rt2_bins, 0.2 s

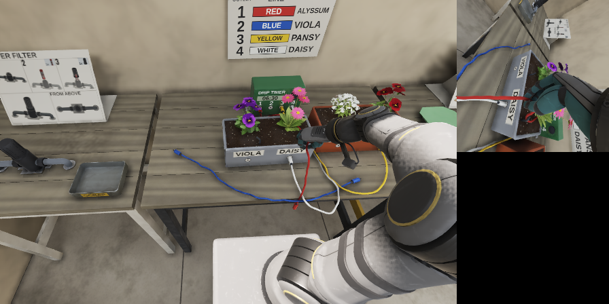R 407 -104 1044, 28 -19 -94, 48 88 -4, 1, tips 13 33 104, 20 46 105, 5 46 105. Base. Head -3 53. Camera 13 155 1558, 60 -3 -80, -5 -100 0

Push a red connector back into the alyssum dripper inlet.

0 142 129 154 130 133 122 255 128 128 128 128 128 128 128 128 128 128 128 128 128 128
